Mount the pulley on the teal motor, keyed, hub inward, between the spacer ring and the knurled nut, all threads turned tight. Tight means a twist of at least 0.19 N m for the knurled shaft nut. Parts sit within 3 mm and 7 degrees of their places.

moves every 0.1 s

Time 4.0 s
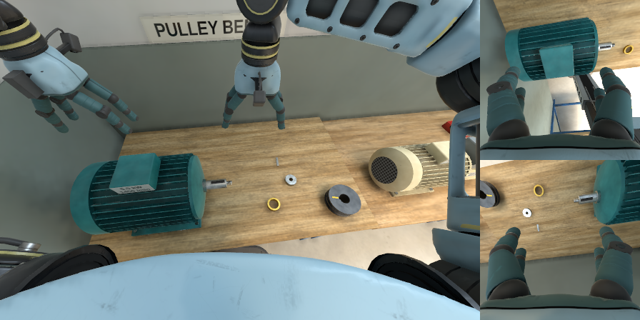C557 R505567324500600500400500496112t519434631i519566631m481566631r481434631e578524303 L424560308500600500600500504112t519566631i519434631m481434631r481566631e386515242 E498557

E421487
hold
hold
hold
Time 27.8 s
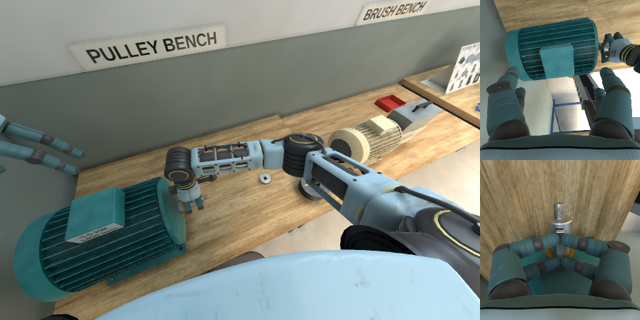C555 R461638304492600497540500408000t519492609i519509608m481508609r481492609e542580312 L410561288500600500597500526112t519566631i519434631m481434631r481566631e387515216 E486555

R502503500
hold
R503500500
R503500500
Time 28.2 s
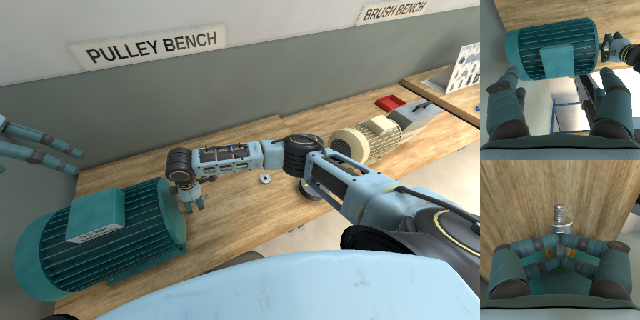C555 R461639304492600497540500408000t519492609i519509608m481508609r481492609e542580312 L410561288500600500597500526112t519566631i519434631m481434631r481566631e387515216 E486555

R503501500501500498500
R502502499502500495500
R502502499503500494500
R502502499503500494500
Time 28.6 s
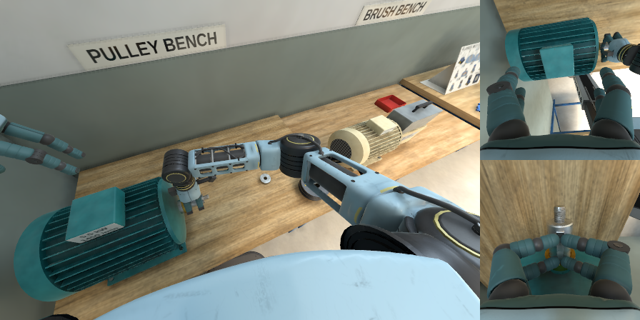C555 R462639304497600499540500408000t519492609i519509608m481508609r481492609e540580311 L410561288500600500597500526112t519566631i519434631m481434631r481566631e387515216 E486555

R502502499502500496500
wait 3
Rt500502499i500498499m500497498r500502499
Rt500500501i500499500m500500501r500501500
Rt500498500i500502500m500502500r500498500
Rt500495500i500505500m500505500r500495500
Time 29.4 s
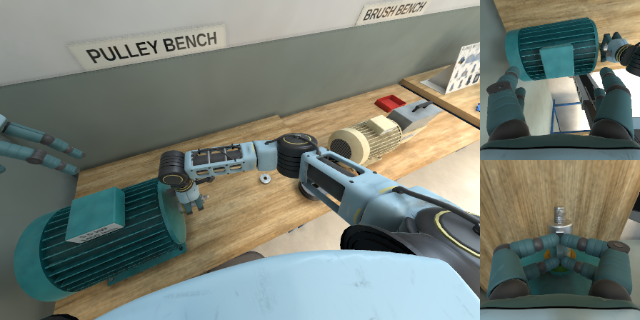C555 R462639304500600500540500408001t519492609i519509609m481508609r481492609e538579311 L410561288500600500597500526112t519566631i519434631m481434631r481566631e387515216 E486555

Rt500490500i500510500m500510500r500490500
R501500500t500489500i500508500m500509500r500489500
Rt500494500m500506500r500493500
Rr500498500
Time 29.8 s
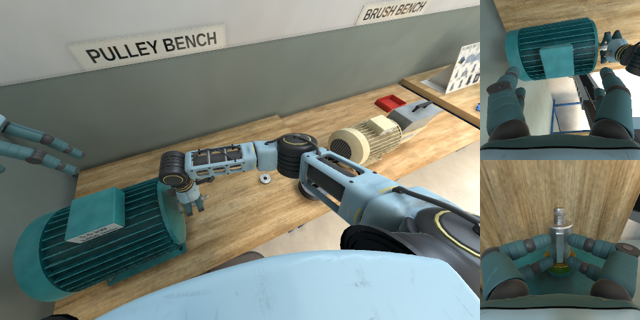C555 R462640304500600500540500408020t519481609i519517609m481517609r481482609e538579311 L410561288500600500597500526112t519566631i519434631m481434631r481566631e387515216 E486555

R501496499t500501500
R503489499
R508481502
R515474505
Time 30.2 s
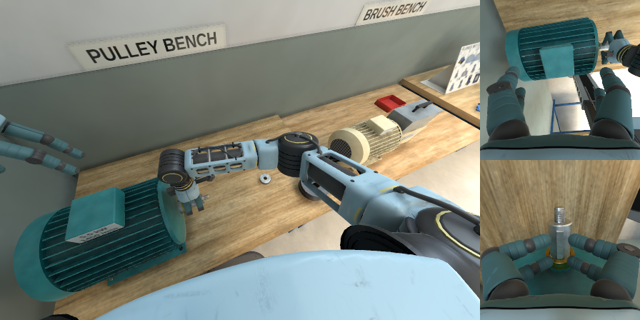C555 R462637304500600500540500408020t519482609i519518609m481518609r481482609e539578312 L410561288500600500597500526112t519566631i519434631m481434631r481566631e387515216 E486555

R519472507
R518474507
R514482504
hold
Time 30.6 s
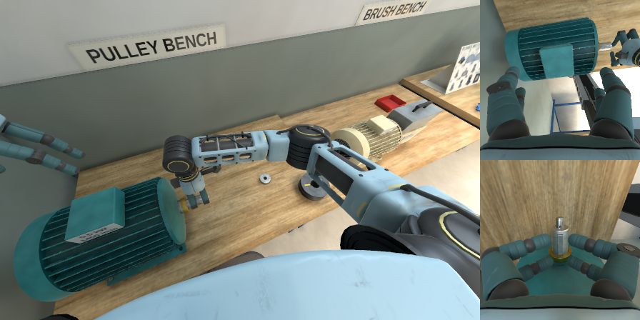C555 R468628307499600500540501408020t519482609i519518609m481518609r481482609e544575315 L410561288500600500597500526112t519566631i519434631m481434631r481566631e387515216 E486555

R504497500
hold
hold
hold
